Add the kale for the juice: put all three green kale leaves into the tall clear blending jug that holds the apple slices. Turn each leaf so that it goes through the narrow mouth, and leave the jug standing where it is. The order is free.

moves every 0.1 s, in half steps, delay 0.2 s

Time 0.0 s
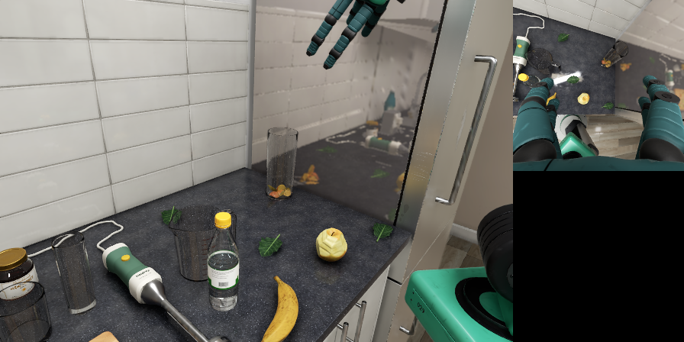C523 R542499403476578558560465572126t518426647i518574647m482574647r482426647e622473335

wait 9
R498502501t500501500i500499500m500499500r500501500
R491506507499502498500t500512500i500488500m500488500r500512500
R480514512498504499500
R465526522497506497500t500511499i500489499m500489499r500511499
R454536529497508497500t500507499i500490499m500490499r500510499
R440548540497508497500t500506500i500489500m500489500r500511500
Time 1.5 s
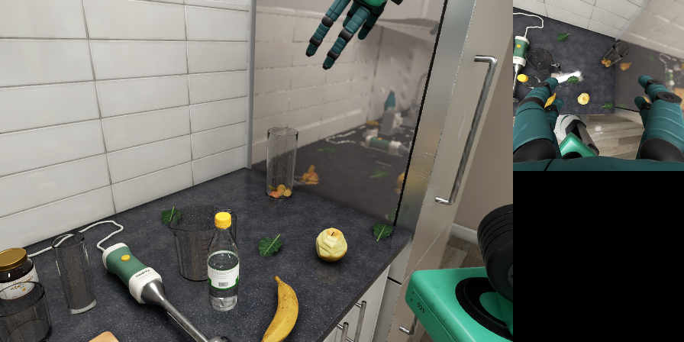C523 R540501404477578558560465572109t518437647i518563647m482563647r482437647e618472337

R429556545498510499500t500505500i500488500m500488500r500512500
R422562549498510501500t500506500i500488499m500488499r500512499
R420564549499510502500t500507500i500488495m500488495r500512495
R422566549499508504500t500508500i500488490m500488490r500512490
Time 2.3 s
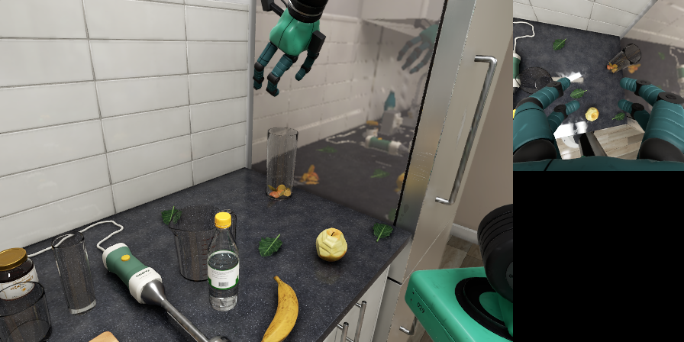C523 R512524422483580558569468565060t518455646i518532633m482532633r482468633e589472351

R429574545500506508500t500512488i500489500m500489500r500511500
R431574544498506509500t500511491i500495500m500495500r500505500
R429576545498506509500t500508495i500495500m500495500r500505500
R431576542498506509500t500506498
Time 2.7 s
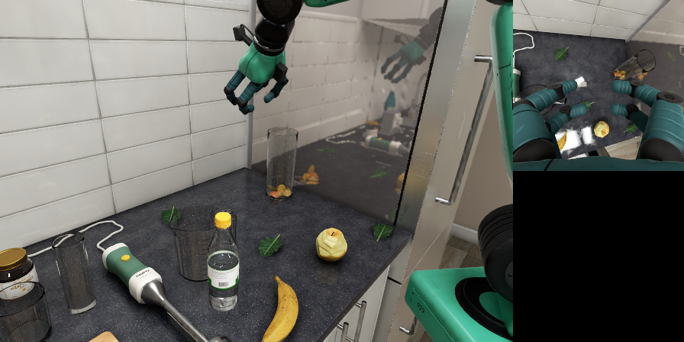C523 R500536430482580558573471562038t518468634i518522631m482522631r482478631e575477359

R433578542498506509500t500505500
R433580542498506509500t500508500
R435580541498504509500t500507498i500493497m500493497r500507497
R436580539498504509500t500505500i500499500m500499500r500501500
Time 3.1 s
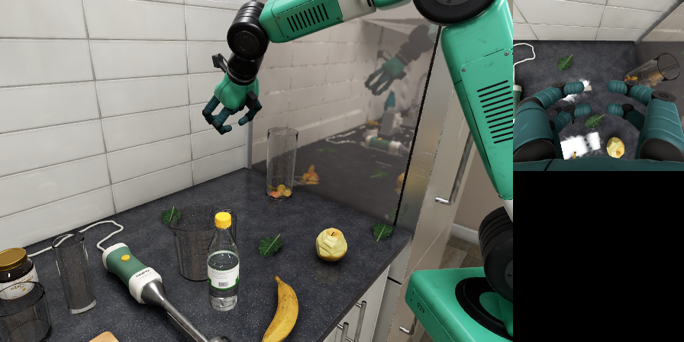C523 R485553439480580557577477559025t518477631i518519631m482519631r482481631e561485367

R436582539499504511500t500504498i500493497m500493497r500507497
R436582539499506511500t500500501i500503501m500503501r500497501
R437584541499506511500t500500501
R438584538499504511500
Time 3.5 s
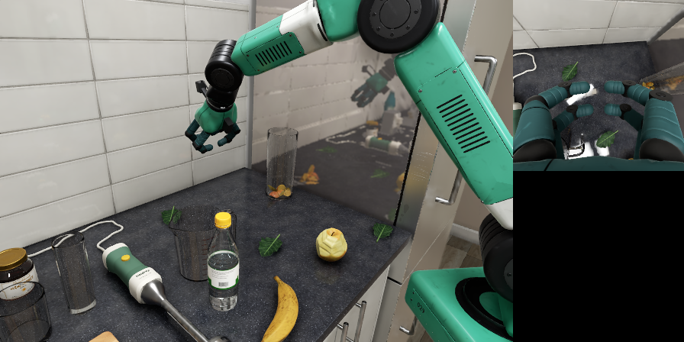C523 R474567446478579557580481557015t518483629i518514629m482514629r482486629e549495375

R440586538499504511500i500502501m500502501r500498501
R442586537499504511500
R442586537499504511500
R442588537499504513500
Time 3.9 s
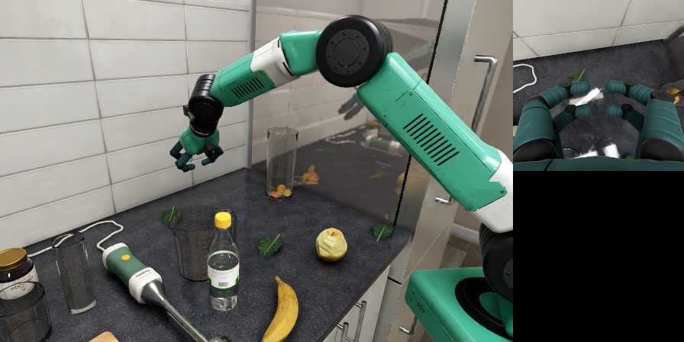C523 R462583453475578557583487554019t518482631i518518630m482518630r482482630e538509382

R443588535500504515500
R448580531499504513500
R458568526501502512500
R469552521501502510500
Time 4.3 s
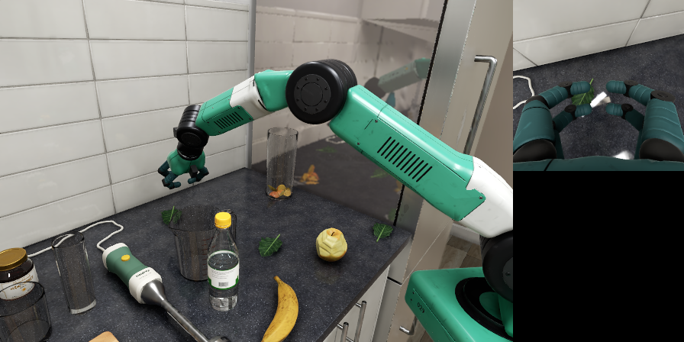C523 R451600460470577557585494552020t518482631i518518630m482518630r482482630e529526388

R477540515
R484524509499500504500
R491514505501500504500
R497504503
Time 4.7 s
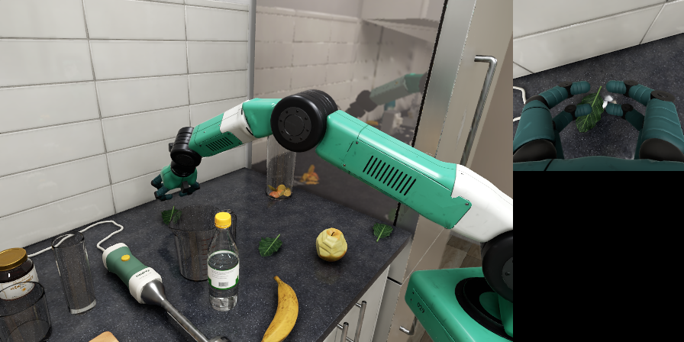C523 R445609464467575558586499551020t518482631i518518630m482518630r482482630e526536391

hold
hold
R493508512
R488518524
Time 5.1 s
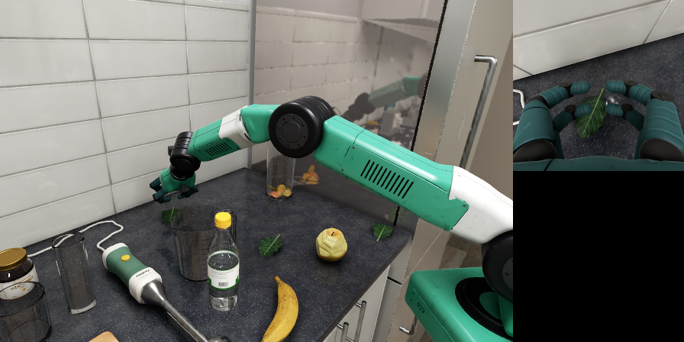C523 R444610464466574558586500551020t518482631i518518630m482518630r482482630e526536391

R485532535
R486538537
R489538528500500500500
R493538519
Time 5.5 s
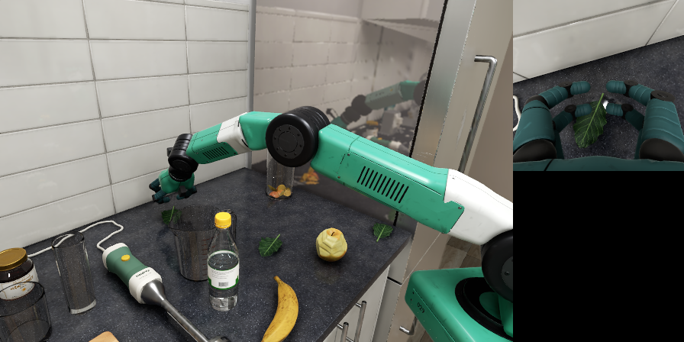C523 R442615470466574558586500551020t518482631i518518630m482518630r482482630e524547394

R496528509
R499520504
hold
R500506500
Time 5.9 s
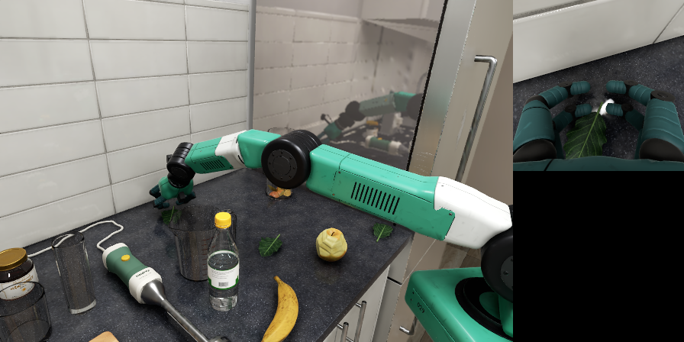C523 R441621472466574558586500551020t518482631i518518630m482518630r482482630e524555396

hold
hold
R500504500
R499506498
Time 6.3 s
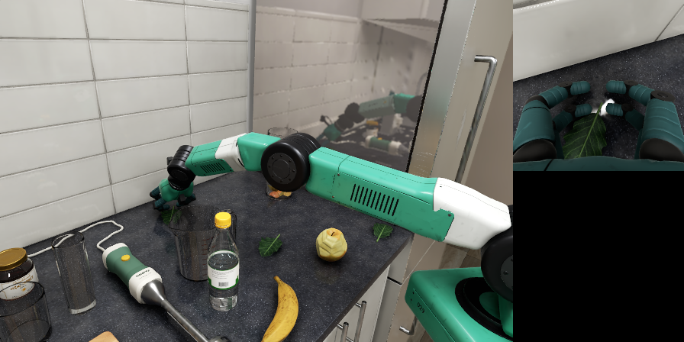C523 R441622472466574558586500551020t518482631i518518630m482518630r482482630e523556396

hold
R500504500
hold
hold
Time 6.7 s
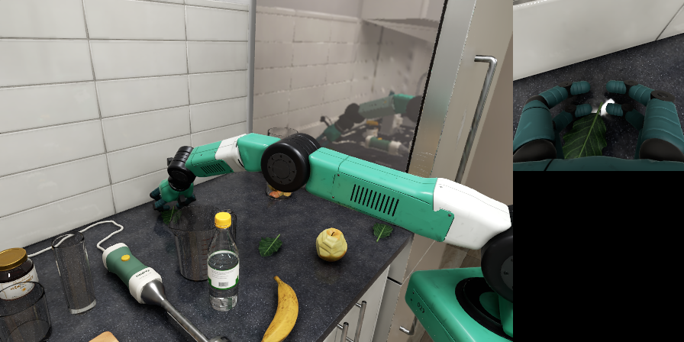C523 R441622472466574558586500551020t518482631i518518630m482518630r482482630e523556396

Rt500506499i500495500m500495500r500505500
Rt500506499
Rt500505500i500495500
Rt500503500i500495500m500496500r500504500
Ri500495500m500496500r500504500
Rt500503500i500495500m500496501r500504501
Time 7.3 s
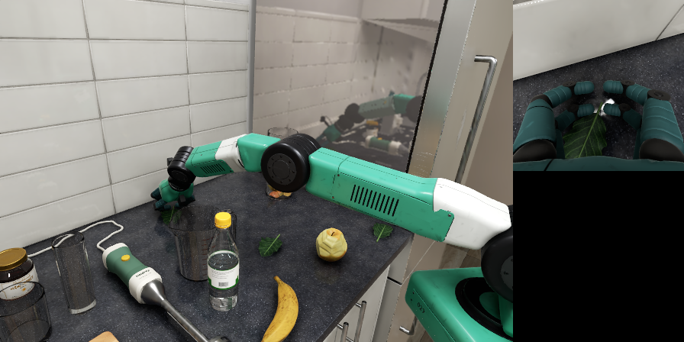C523 R441622472466574558586500551009t518488630i518513630m482513630r482487630e523556396

Rt500503500i500495500m500496501r500504501
Rt500504500i500495500m500496501r500504501
Rt500504500i500496500m500495500r500505500
Rt500504500m500495500r500505500
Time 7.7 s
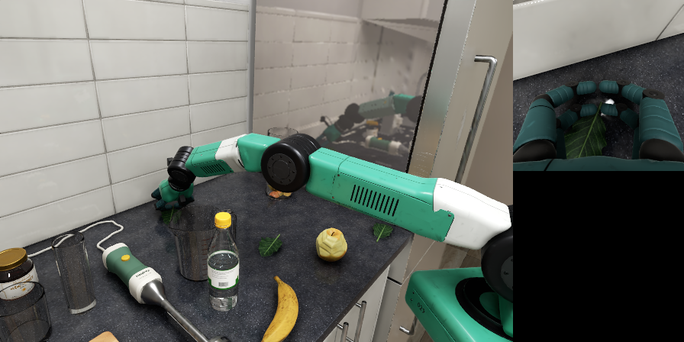C523 R441622472466574558586500551000t518491630i518508631m482509631r482491631e523556396

Rt500500499i500498499m500498499r500502499
Rt500500499i500496498m500497498r500503498
Rt500500498i500496497
hold
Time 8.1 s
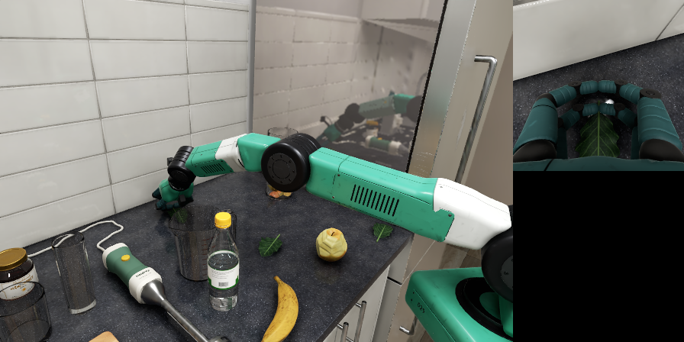C523 R441622472466574558586500551000t518492631i518505631m482508631r482493631e523556396

Rt500501499
hold
R500500500500498500500
R502494501498496501500i500498499
R505482505496492501500m500498499r500502499
R508468506497488503500i500499499
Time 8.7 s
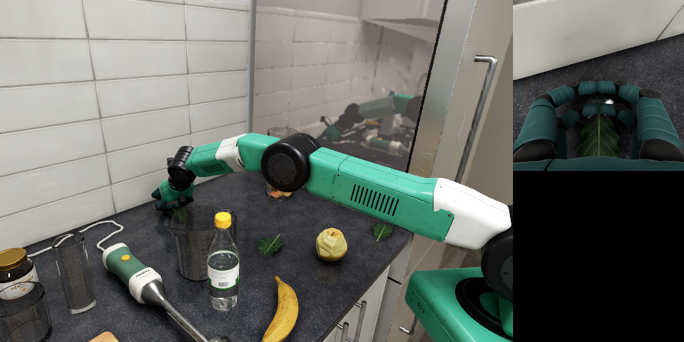C523 R441622472466575557586500552000t518492630i518505630m482508631r482493631e524555396

R512456507497484505500
R514444506498480509500
R522430511501478512500
R528418511506476515500
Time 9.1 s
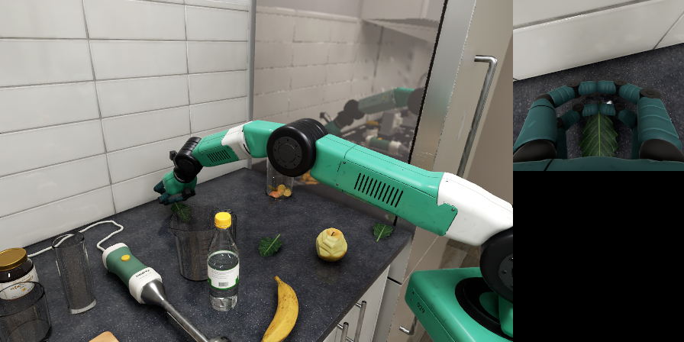C523 R443615473458574552580504560000t518492630i518505630m482508631r482493631e528545399

R539410512513480517500
R545406512520484519500
R547414512522488521500
R540436510521496515500
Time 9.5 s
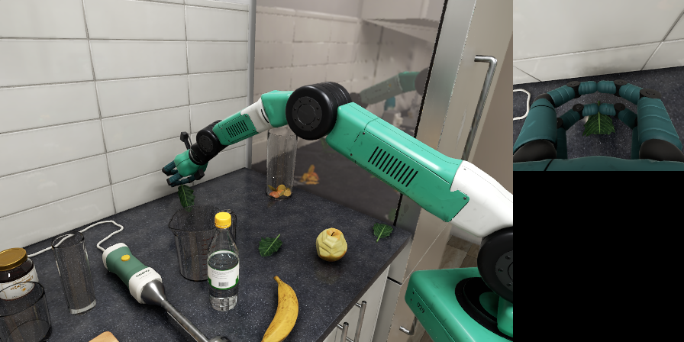C523 R450595476442563552570506571000t518492630i518505630m482508631r482493631e537526399

R533456507515500510500
R527464507514504506500
R529464506514504506500
R540450510517508508500
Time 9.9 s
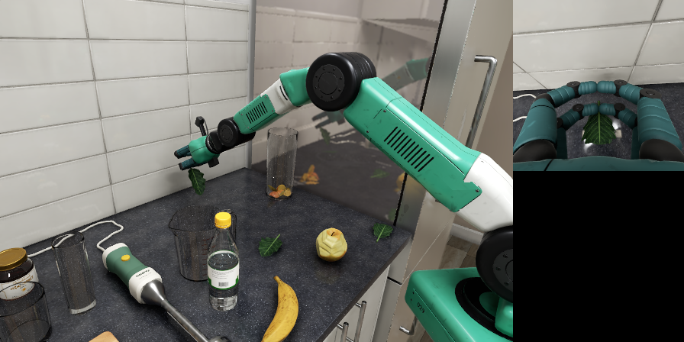C523 R456587477437554557569504572000t518492630i518505630m482508631r482493631e544515398

R560434512519516509500
R576422518519526509500
R585420520515532508500
R583424522510536507500
